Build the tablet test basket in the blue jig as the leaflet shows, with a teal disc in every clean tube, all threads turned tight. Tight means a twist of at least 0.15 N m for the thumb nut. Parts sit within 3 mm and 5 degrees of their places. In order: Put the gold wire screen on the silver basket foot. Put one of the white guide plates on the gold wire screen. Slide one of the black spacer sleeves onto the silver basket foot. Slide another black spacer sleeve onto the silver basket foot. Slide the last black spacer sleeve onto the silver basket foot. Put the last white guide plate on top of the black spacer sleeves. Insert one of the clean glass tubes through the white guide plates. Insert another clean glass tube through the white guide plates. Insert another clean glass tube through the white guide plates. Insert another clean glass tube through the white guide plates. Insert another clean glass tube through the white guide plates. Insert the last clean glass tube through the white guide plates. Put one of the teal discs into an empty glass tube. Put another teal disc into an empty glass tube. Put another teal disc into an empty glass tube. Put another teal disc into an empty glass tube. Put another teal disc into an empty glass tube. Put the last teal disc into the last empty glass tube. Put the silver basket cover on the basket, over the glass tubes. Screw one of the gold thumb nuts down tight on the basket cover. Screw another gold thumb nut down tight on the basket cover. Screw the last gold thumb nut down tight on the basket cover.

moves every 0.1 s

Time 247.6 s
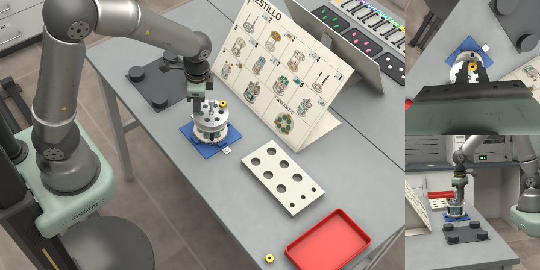C555 R496767466500600500512500599021e438651427

R500500500500554500500
R500500500500554500500
R500500500500554500500
R500500500500554500500
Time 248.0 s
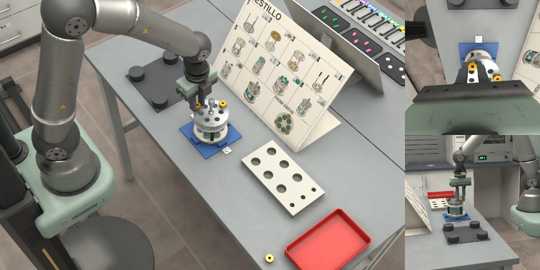C555 R496767466500600500582500558021e436651429

R500500500500554500500
R500500500500555500500
R500500500500555500500
R500500500500554500500
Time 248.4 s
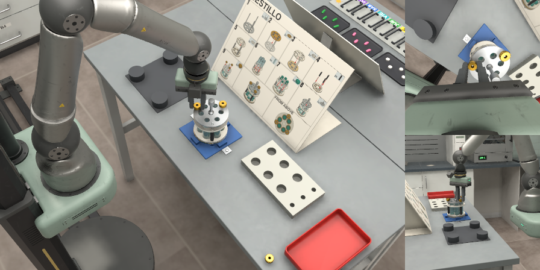C555 R496767466500600500598500478021e435651431

R500500500500554500500
R500500500500554500500
R500500500500554500500
R500500500500554500500
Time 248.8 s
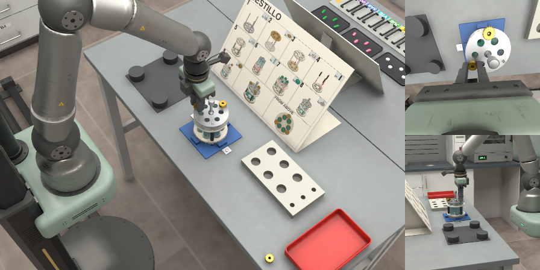C555 R496767466500600500549500413021e434651432

R500500500500554500500
R500500500500554500500
R500500500500555500500
R500500500500554500500
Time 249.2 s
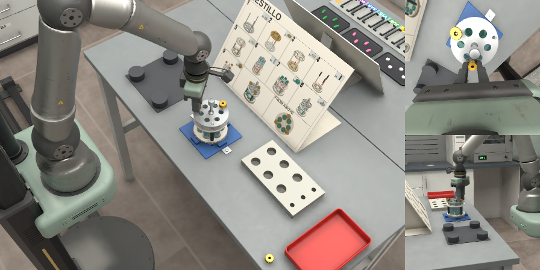C555 R496767466500600500469500405021e434651434

R500500500500554500500
R500500500500554500500
R500499500500555500500
R500499500500555500500
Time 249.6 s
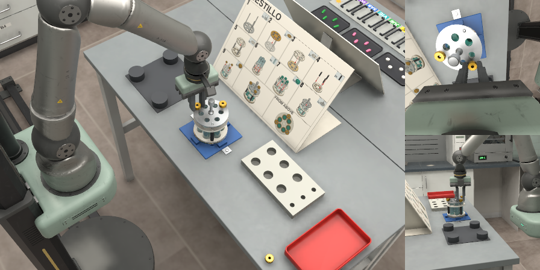C555 R496767466500600500408500460021e433651436

R500499500500554500500
R500499500500554500500
R500499500500554499500
R500499500500553499500
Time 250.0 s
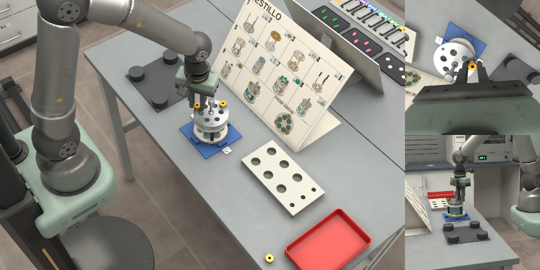C555 R496767466500600500409500541021e432651438

R500499500500548500500
R500499500500539500500
R500500500500522500500
R500499500500507500500
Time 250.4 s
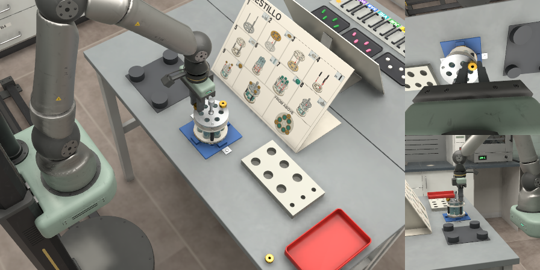C555 R496767466500600500444500583021e431651439

hold
hold
R500499500500484500510
R500499500500467500505
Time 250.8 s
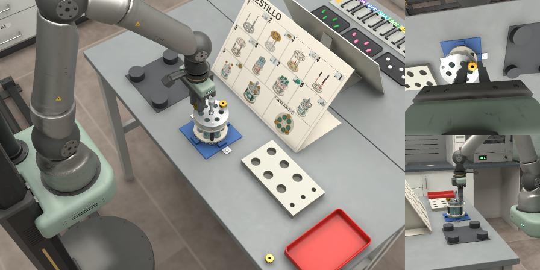C555 R496767466500600500437500578031e431651439

R500500500500456500500
R500501500500449500500
R500500500500446500500
R500500499500446500500
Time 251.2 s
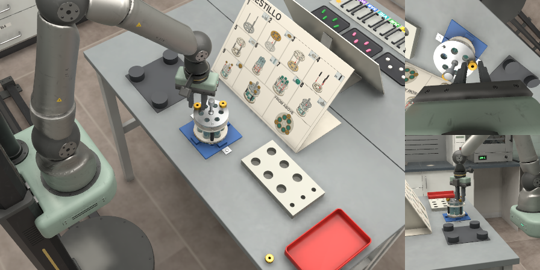C555 R496767466500600500401500514026e432651437

R500500499500446500500
R500500500500446500500
R500500500500446500500
R500500500500446500500
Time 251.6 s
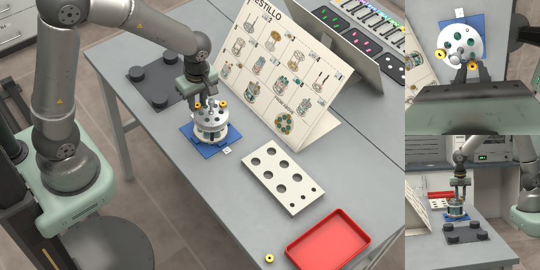C555 R496767465500600500423500436026e433651435

R500500500500446501500
R499500500500446501500
R500500500500446500500
R500500500500446500500
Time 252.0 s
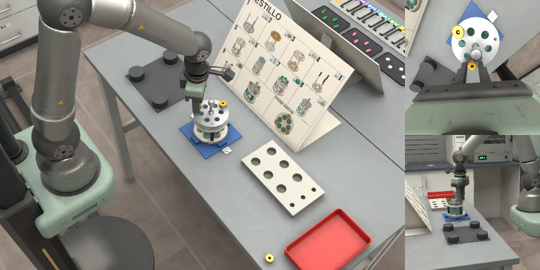C555 R496766465500600500496500400026e434651434

R500500500500445500500
R500500500500446500500
R500500500500446500500
R500500500500446500500
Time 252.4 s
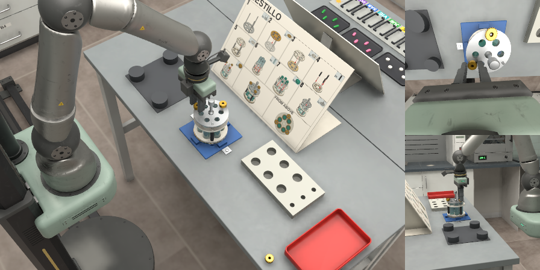C555 R496766466500600500571500430026e435651432

R500500500500446500500
R500500500500446500500e504500493
R500500500500446500500
R500500500500446500500
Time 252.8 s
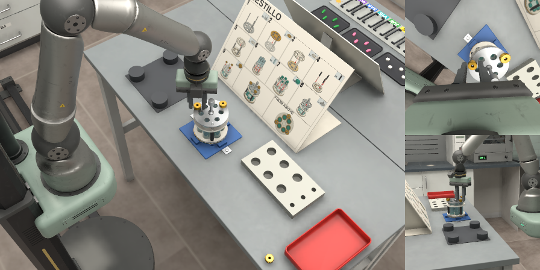C555 R496766465500600500600500506026e436651430

R500500501500446500500
R501500500500446500500
R500500499500446500500
R500500500500446500500
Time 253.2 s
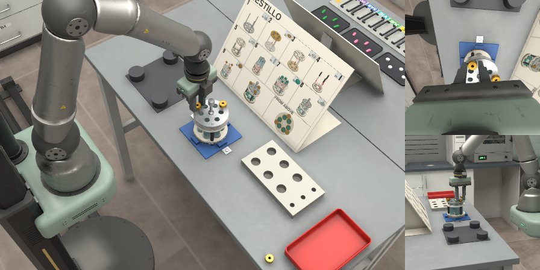C555 R496766465500600500562500578026e437651428

R500500500500446500500
R500500500501447500500
R500500500501453500500
R500500500500464500474
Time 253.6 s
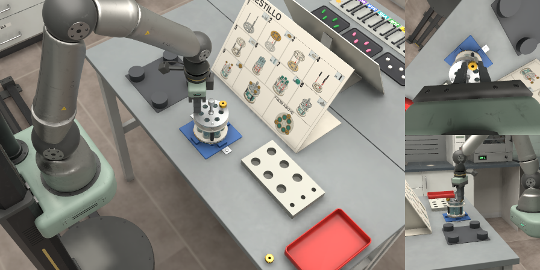C555 R496767465500600500489500599026e438651426

R500500500500494500500
R500500500500525500500
R500500500500543500500
R500500500500551500500
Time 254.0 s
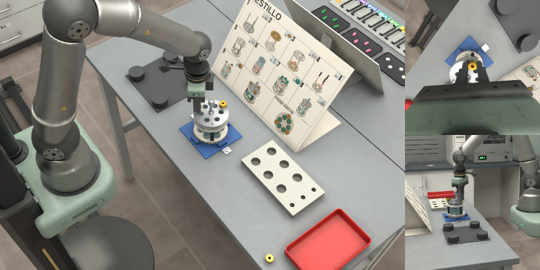C555 R496767466500600500512500599021e438651427

R500500500500554500500
R500500500500555500500
R500500500500554500500
R500500500500554500500
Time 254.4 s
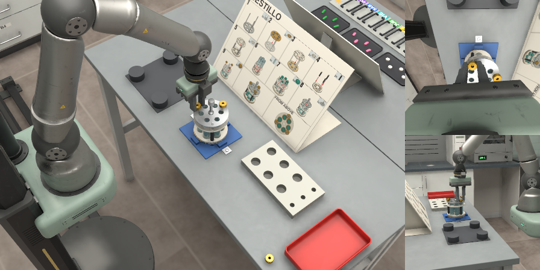C555 R496767466500600500581500558021e436651429

R500500500500555500500
R500500500500555500500
R500500500500554500500
R500500500500555500500
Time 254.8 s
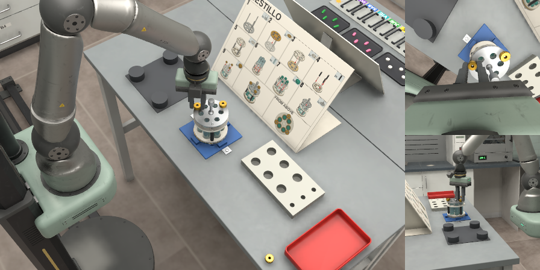C555 R496767466500600500598500479020e435651431

R500500500500555500500
R500500500500555500500
R500500500500555500500
R500500500500554500500
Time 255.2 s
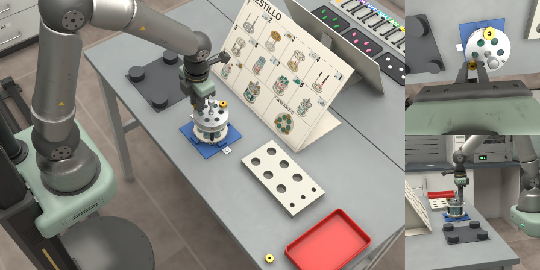C555 R496767466500600500550500413020e434651432

R500500500500555500500
R500500499500556500500
R500500499500555500500
R500500499500555500500
